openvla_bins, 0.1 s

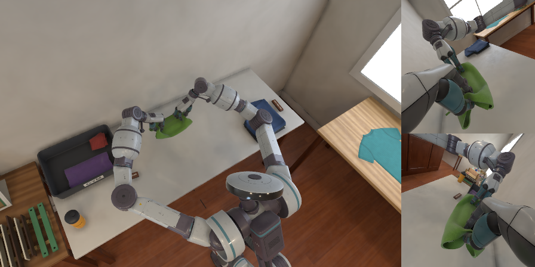R -120 -106 1642, -17 58 79, -82 36 -44, 6, tips 21 43 152, 28 68 155, 6 71 153. L -262 -34 1580, 0 49 87, -84 47 -27, 1, tips 23 -43 153, 35 -65 155, 6 -65 154. Base. Camera 1546, 8 -54 -84

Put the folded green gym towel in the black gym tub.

128 128 128 128 128 128 0 128 128 128 128 128 128 128 128 128 128 128 128 128 128 128 0 128 128 128 128 128 128 128 128 128 130 142 128
